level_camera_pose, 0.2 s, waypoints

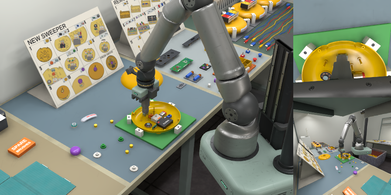R 0 1073 1436, 0 100 0, 64 0 77, 0. Base. Camera 1112, 0 58 82, 100 0 0
R500768609500600500564500577000 B500500500

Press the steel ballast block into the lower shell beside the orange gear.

hold
